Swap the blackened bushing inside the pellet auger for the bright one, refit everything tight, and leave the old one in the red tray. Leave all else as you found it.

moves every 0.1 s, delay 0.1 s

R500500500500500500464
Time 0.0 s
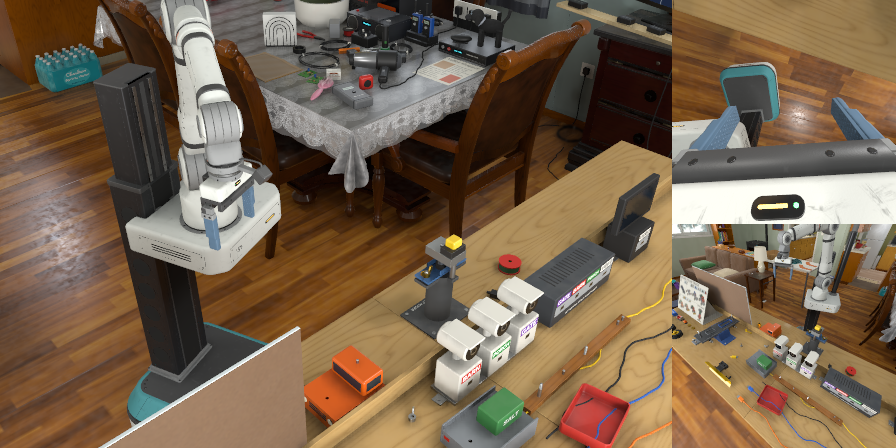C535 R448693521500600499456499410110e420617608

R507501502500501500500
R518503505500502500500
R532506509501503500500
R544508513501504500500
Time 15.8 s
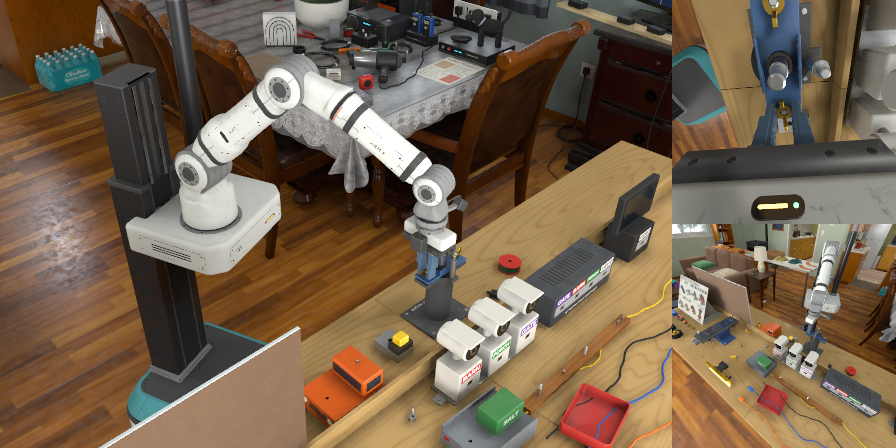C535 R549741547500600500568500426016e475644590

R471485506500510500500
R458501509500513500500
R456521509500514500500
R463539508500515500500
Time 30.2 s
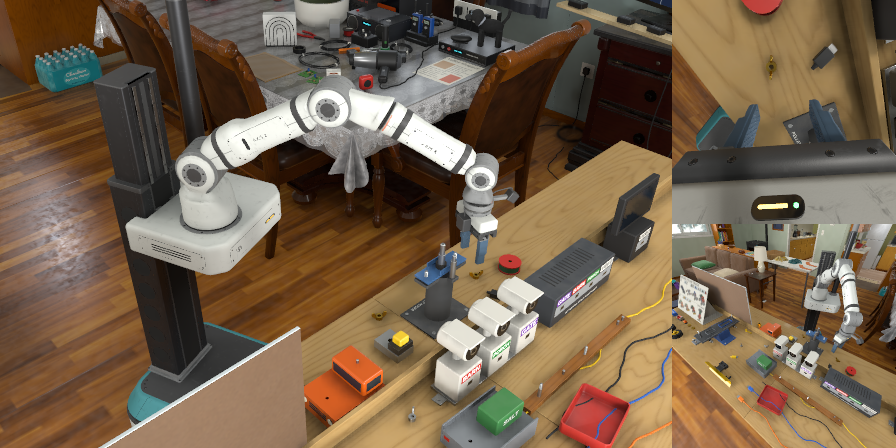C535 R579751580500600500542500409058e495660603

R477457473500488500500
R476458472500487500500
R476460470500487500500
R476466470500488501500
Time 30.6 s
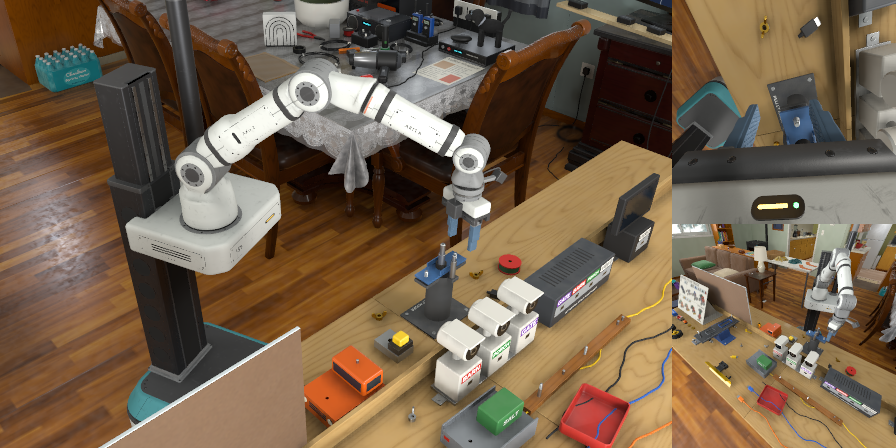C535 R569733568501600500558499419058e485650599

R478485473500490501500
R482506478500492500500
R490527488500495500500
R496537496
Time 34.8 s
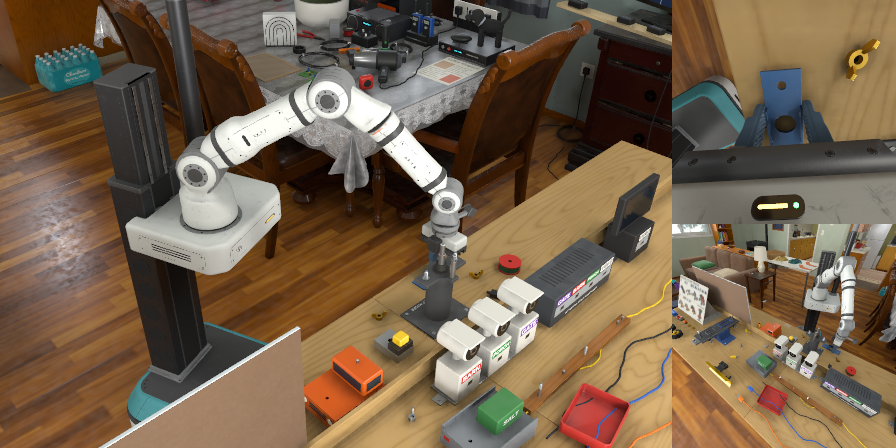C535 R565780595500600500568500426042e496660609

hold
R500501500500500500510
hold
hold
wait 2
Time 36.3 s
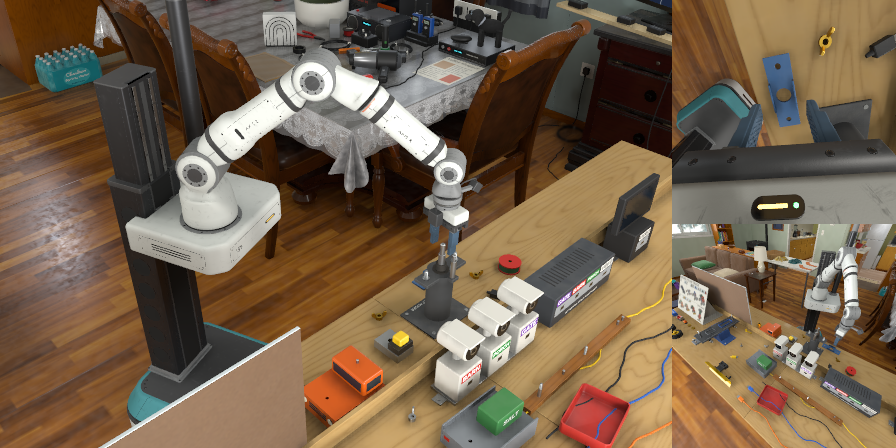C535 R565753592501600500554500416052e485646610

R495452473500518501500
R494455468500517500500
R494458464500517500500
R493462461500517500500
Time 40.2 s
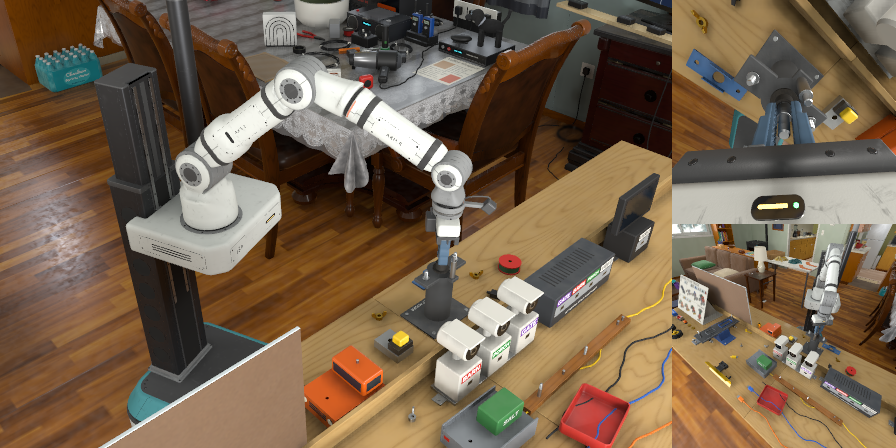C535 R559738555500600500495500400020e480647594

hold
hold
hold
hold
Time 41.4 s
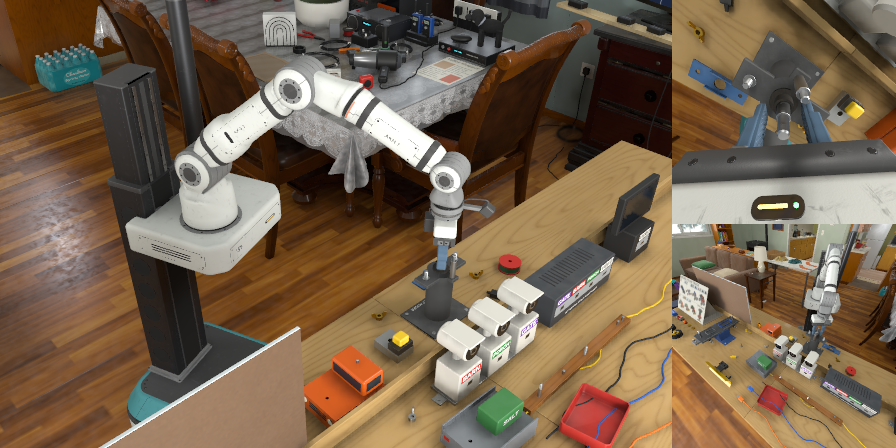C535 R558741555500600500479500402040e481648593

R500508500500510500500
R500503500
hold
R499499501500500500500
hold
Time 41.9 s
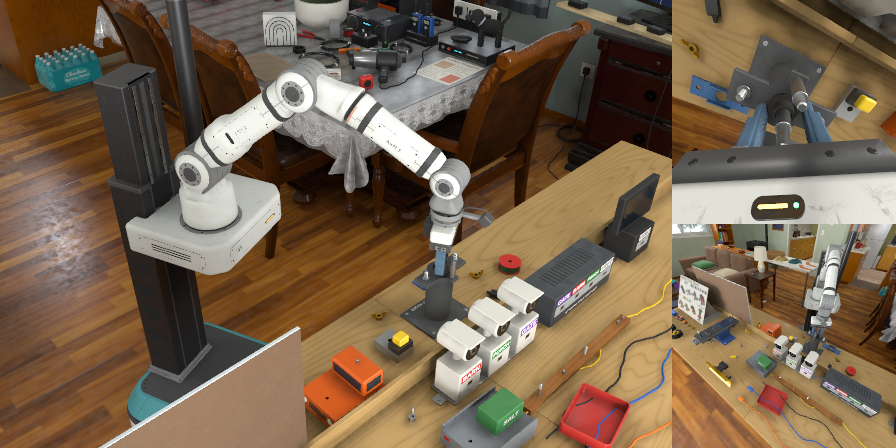C535 R558744555500600500470500405040e481648593

R500500500500500500460
hold
hold
hold
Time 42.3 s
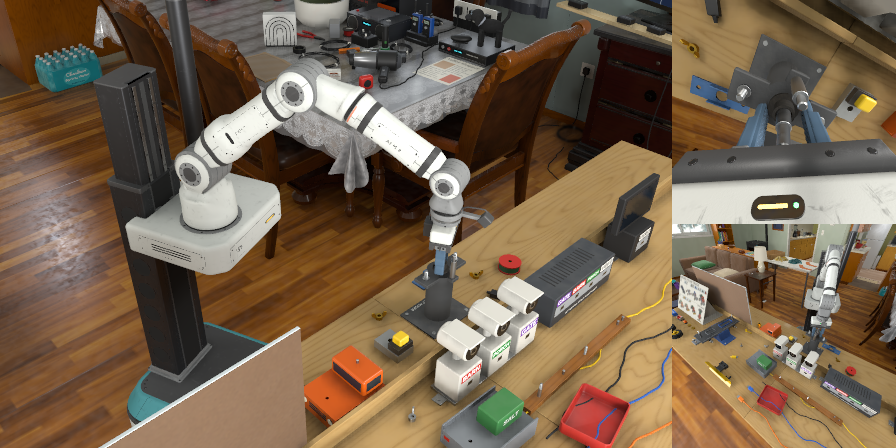C535 R558744555500600500470500405029e481649593

hold
hold
R500498500
R500495500
R500491500
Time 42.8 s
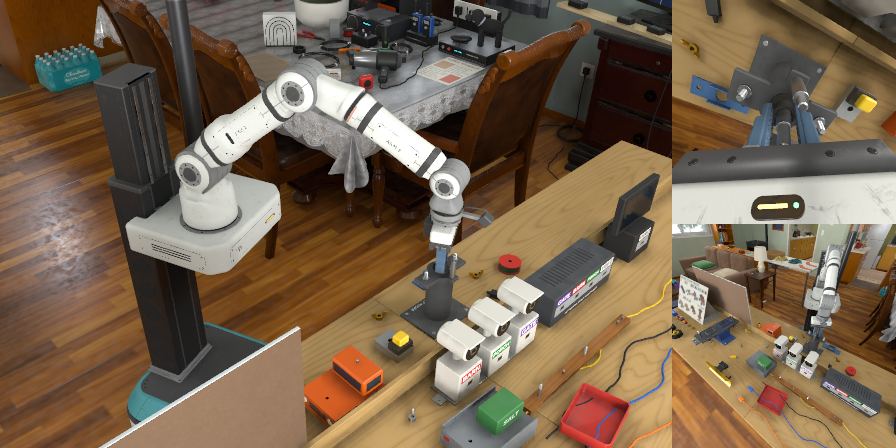C535 R558744555500600500470500405024e481648593

R500487500
R500482500
R500478500
R499477500
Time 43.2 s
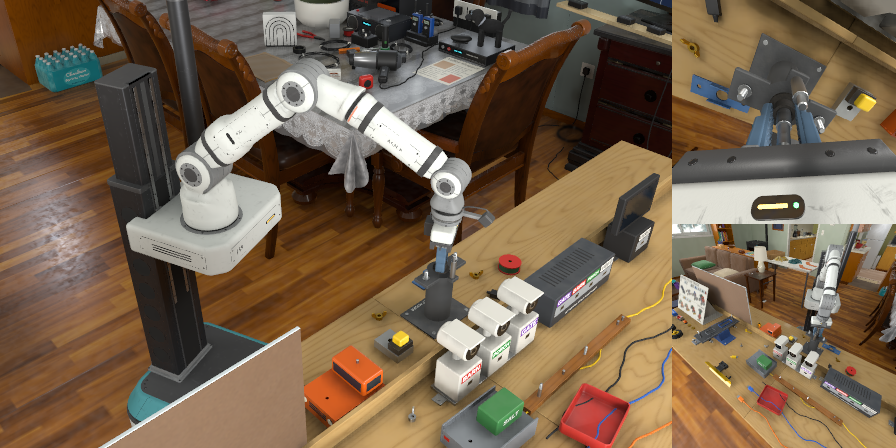C535 R558742555499600500470500405025e481648593

R499476500
R498490500
R499484500
hold
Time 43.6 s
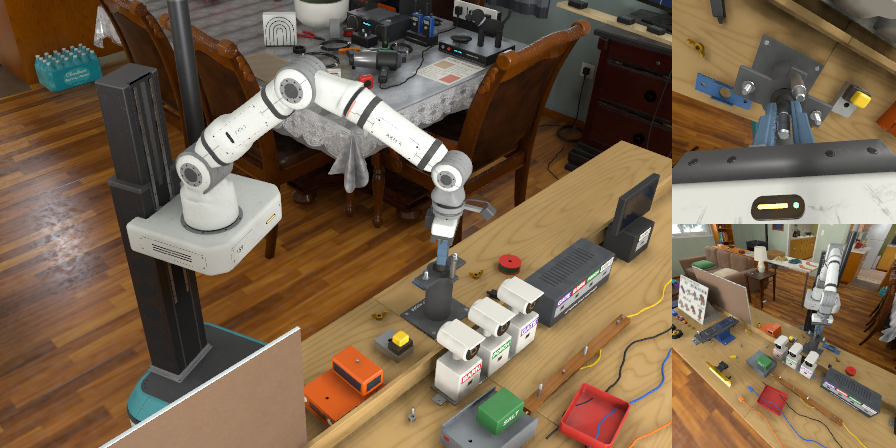C535 R558739555500600500470500405016e480647594

hold
R499491500500501499524
hold
hold
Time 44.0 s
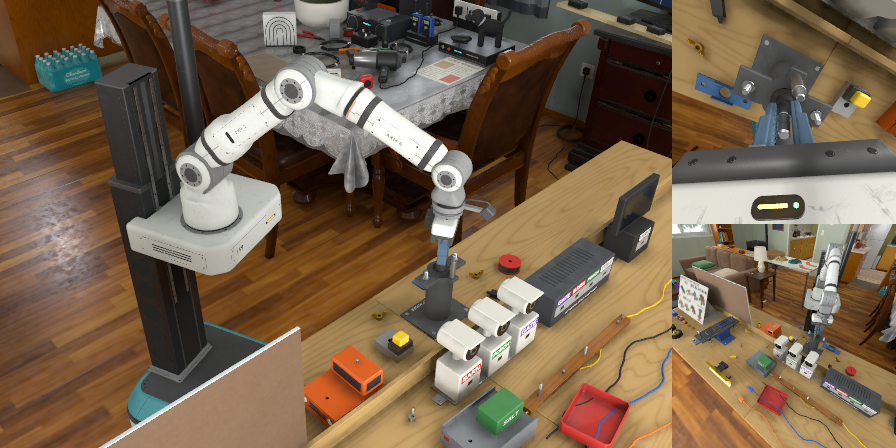C535 R558739555500600500470500405016e480647594

hold
hold
R499505501500500501500
hold
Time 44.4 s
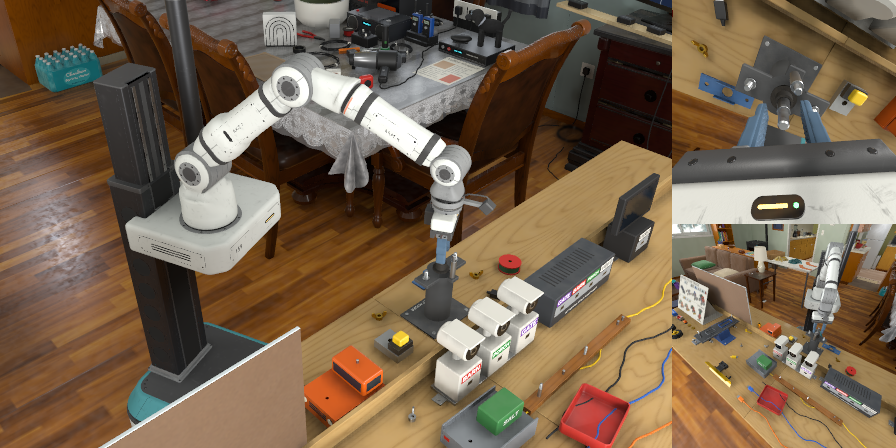C535 R558736555500600500470500405040e480646594

hold
hold
hold
hold
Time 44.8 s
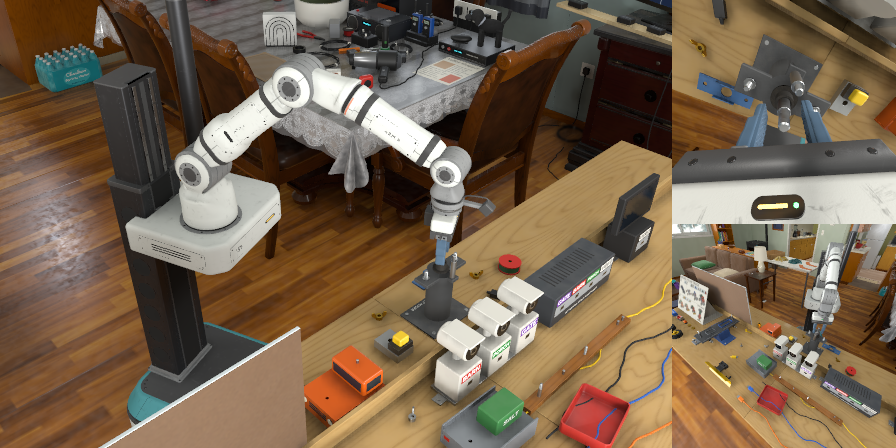C535 R558737555500600500470500405040e480646594

R500506500500496500500
R500513500500492500500
R500517500500491500500
R500515500500492500500
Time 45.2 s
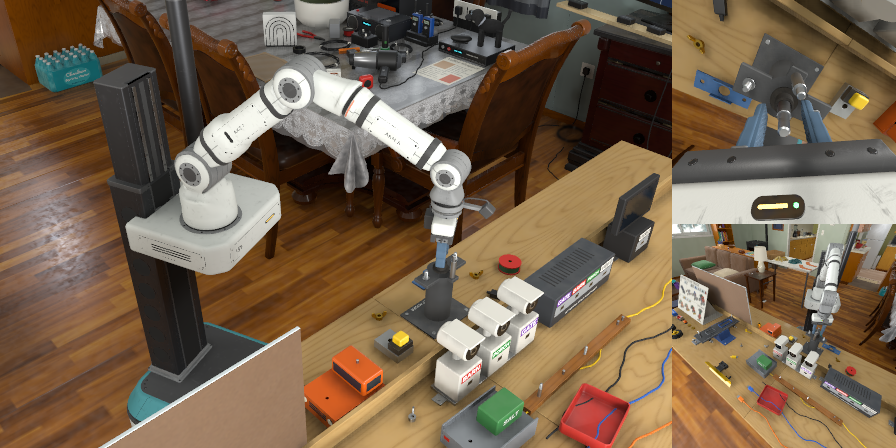C535 R558740555500600500477500403040e481648593

R499509500500495500500
hold
hold
R500499500
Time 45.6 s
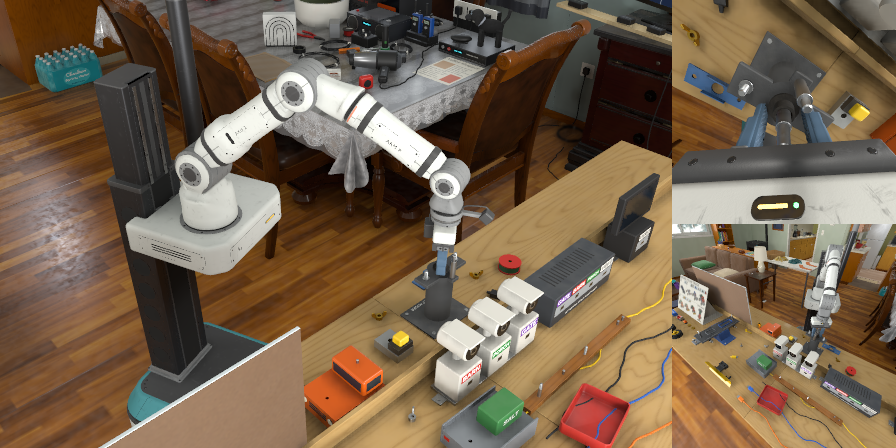C535 R558743555500600500483500402040e481648593

R500500500500500500460
hold
hold
R500499500
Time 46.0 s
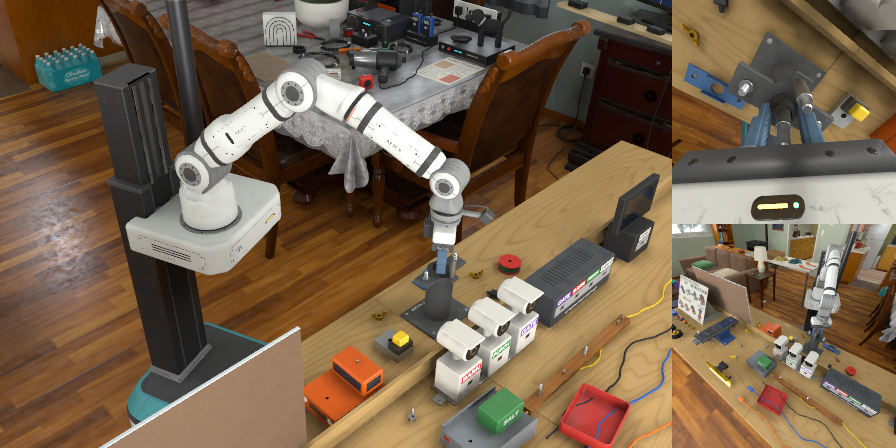C535 R558744555500600500483500402025e481648593

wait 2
R500498500
R500495500
R500491500
R500487500
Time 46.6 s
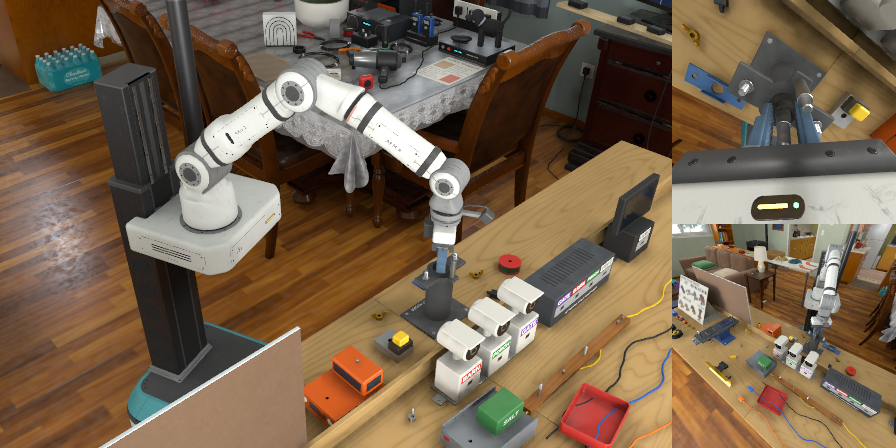C535 R558744555500600500483500402024e481648593

R500482500
R500478500
R500478500
R500476500
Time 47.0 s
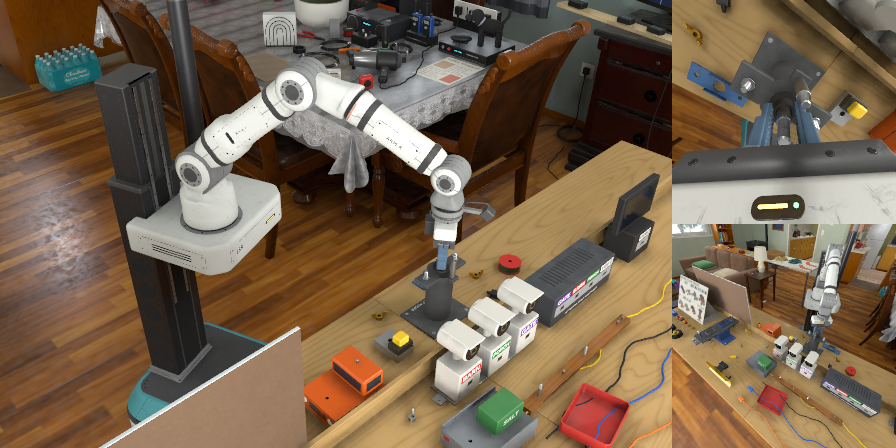C535 R558740555500600500483500402024e480647594

hold
R498487500
hold
R498494500500500499524
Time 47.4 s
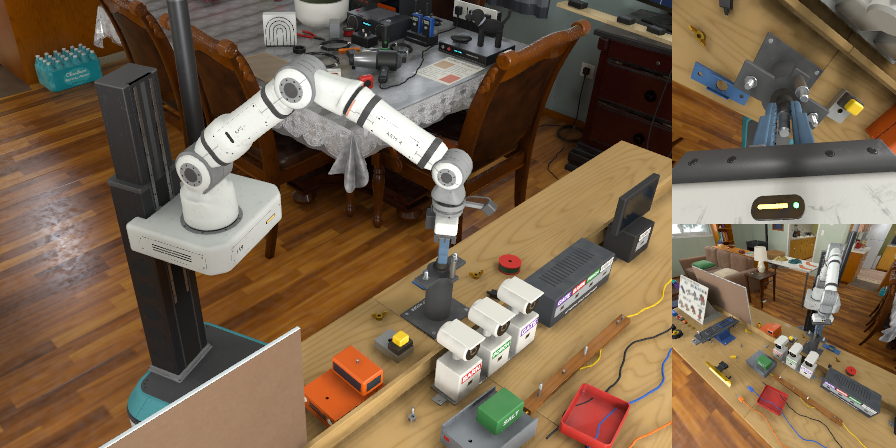C535 R558738555499600500482499402016e480647594

hold
hold
R499502501
hold
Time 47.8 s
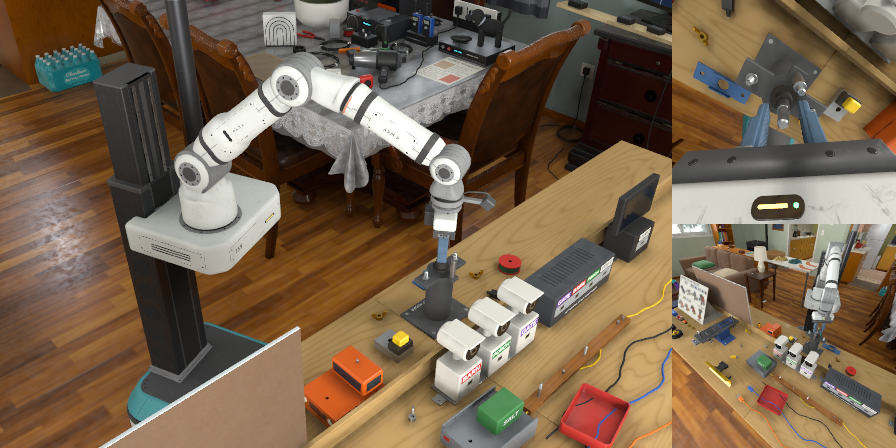C535 R558736555501600499482499402040e479646594

hold
hold
hold
hold
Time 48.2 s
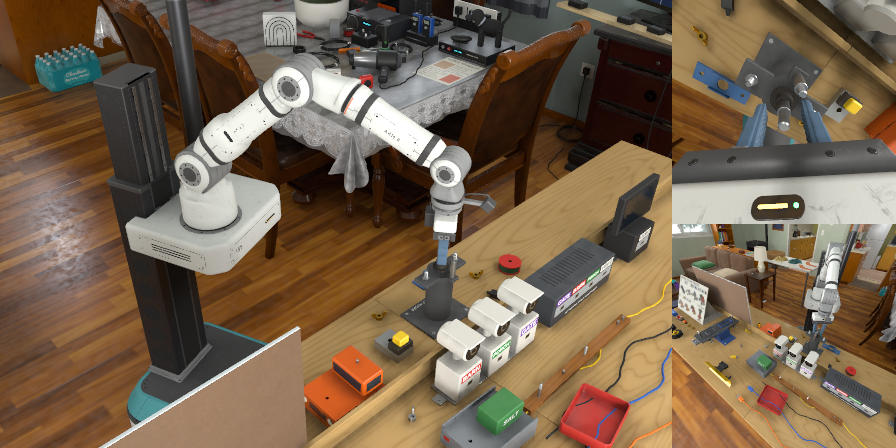C535 R558736555500600500482500402040e480646594

hold
R499505500500507500500
R500511500500515500500
R500514500500518500500
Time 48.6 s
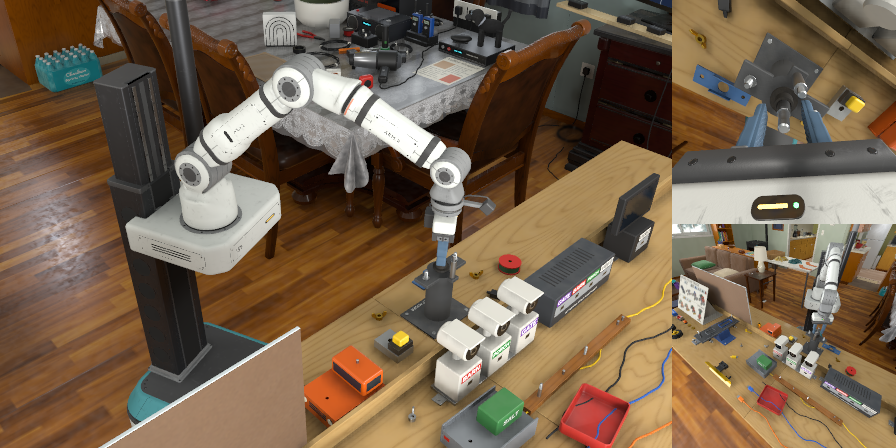C535 R558739555500600500472500404040e480647594

R500512500500516500500
R499507500500510500500
hold
hold
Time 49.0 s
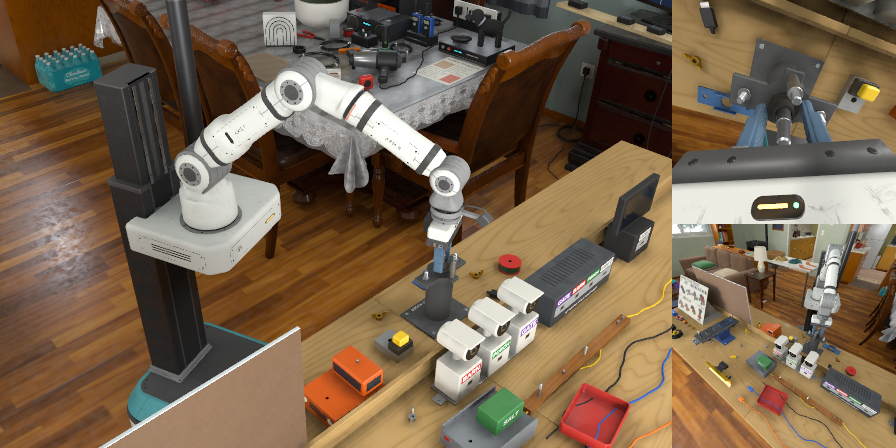C535 R558742555500600500458500409040e481648593

hold
R500500500500500500460
hold
hold
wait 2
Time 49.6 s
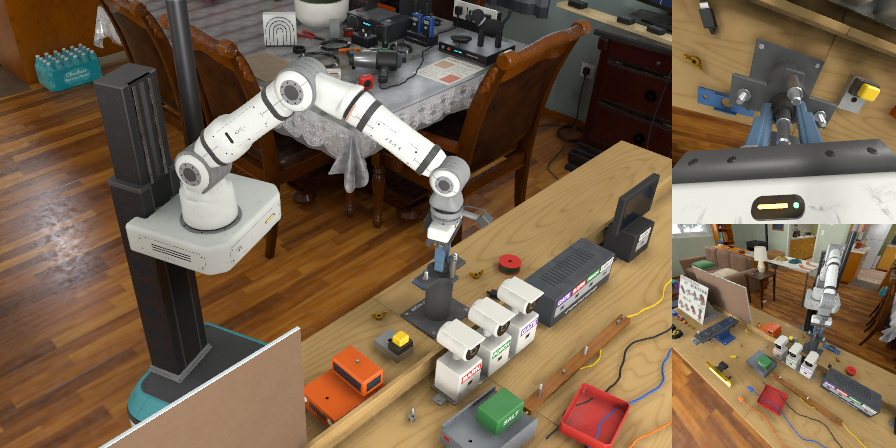C535 R558742555500600500458500409025e481648593

hold
R500497500
R500494500
R500489500
R500485500
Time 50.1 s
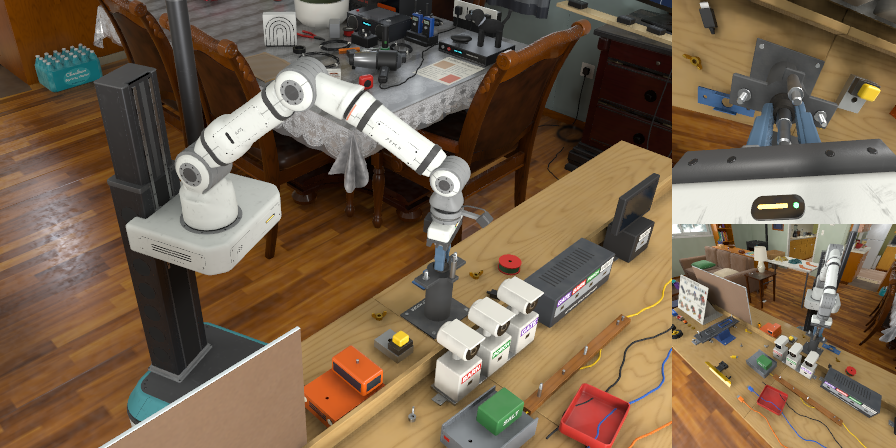C535 R558742555500600500458500409024e481648593

R500480500
R500476500
R499479500
R499479500
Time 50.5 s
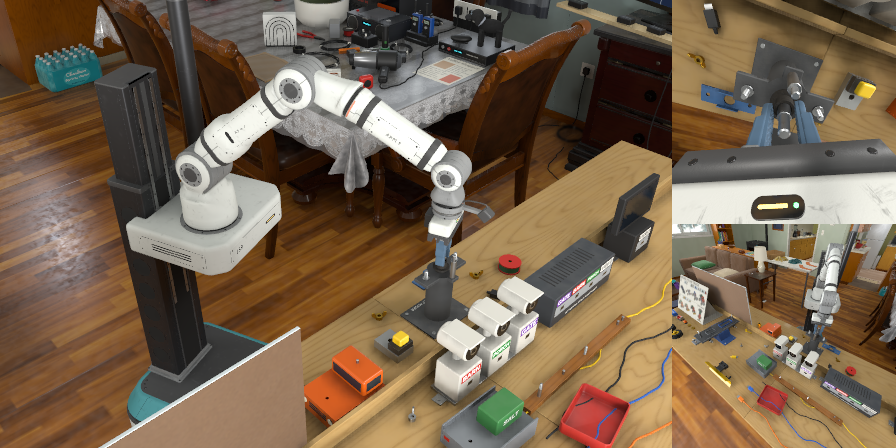C535 R558738555500600500458500409016e480647594

hold
hold
R498489500500500500524
hold
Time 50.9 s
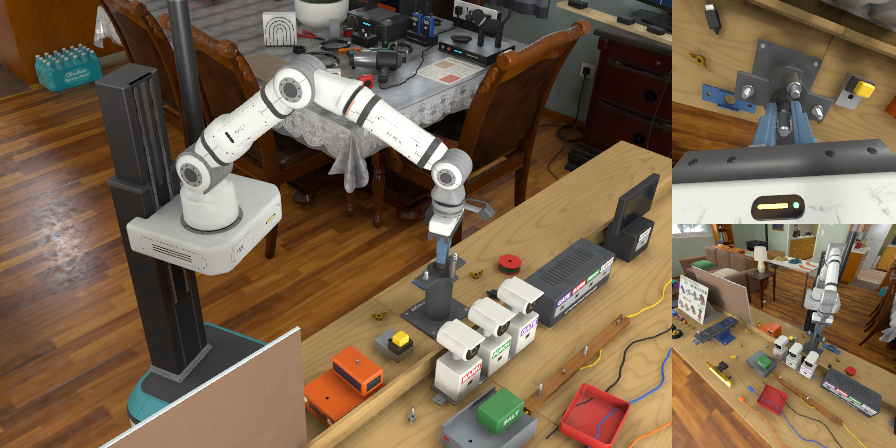C535 R559736555500600500458500409019e479646594

R497494501
hold
hold
hold
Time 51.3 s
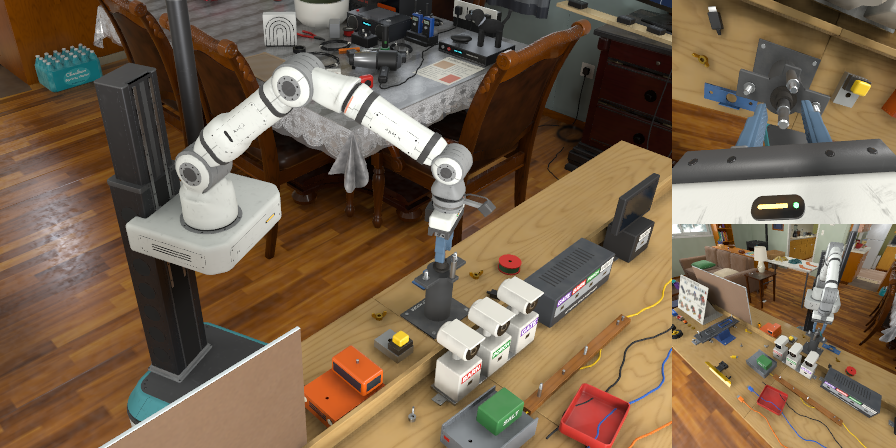C535 R558735555500600500458500409040e479646594

hold
hold
hold
hold
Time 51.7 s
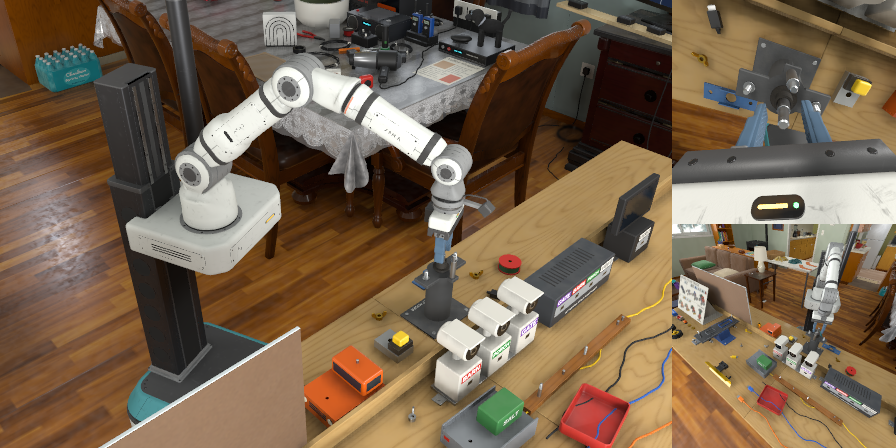C535 R558735555500600500458500409040e479646594

R500507500500497500500
R500514500500493500500
R500517501500491500500
R500515501500491500500
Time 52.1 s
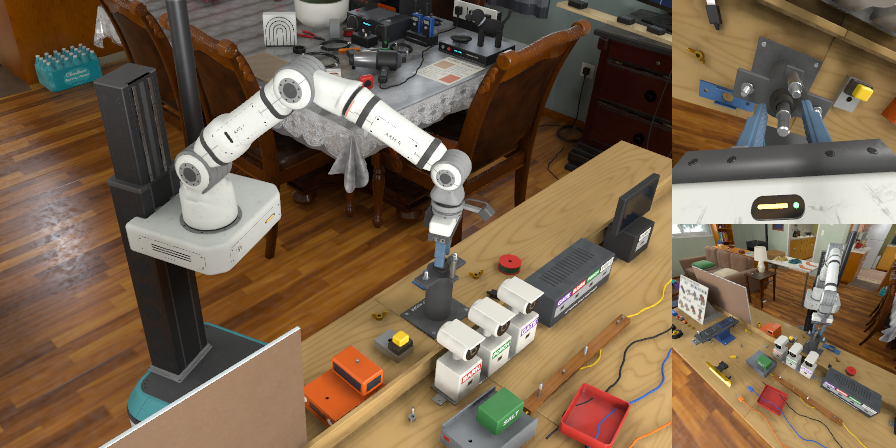C535 R558740555500600500465500406040e481647593

R500509500
hold
R500500500
hold
R500500500500500500460
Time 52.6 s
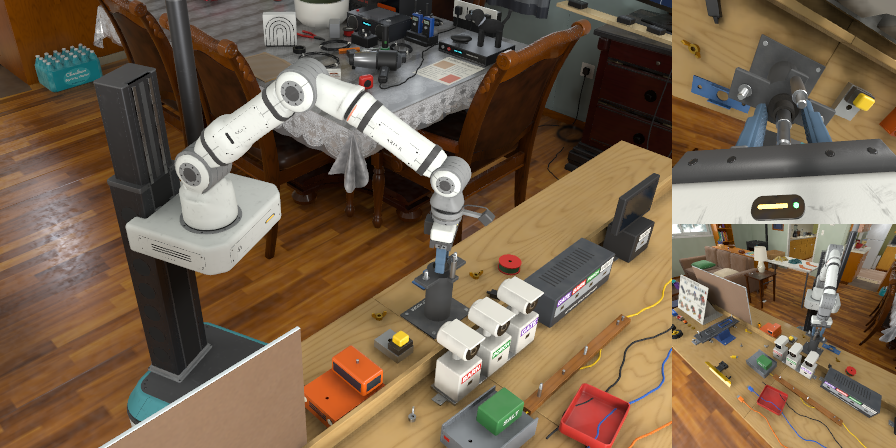C535 R558742555500600500470500405040e481648593

hold
hold
hold
hold
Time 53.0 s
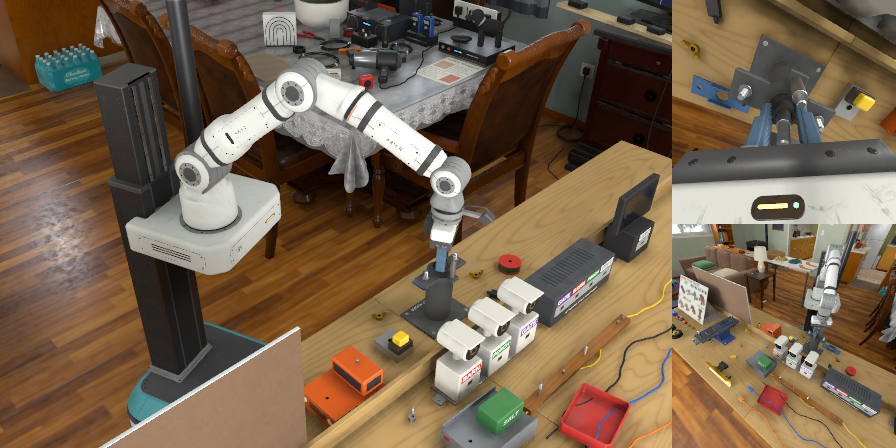C535 R558742555500600500470500405024e481648593

hold
R499499500
R499495500
R499491500
R499487500
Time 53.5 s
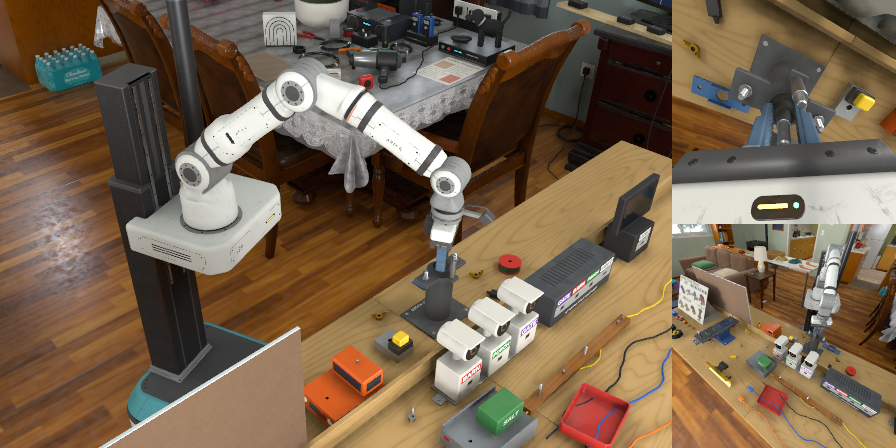C535 R558742555500600500470500405024e481648593

R499482500
R500478500500500499500
R500478500
R499487500
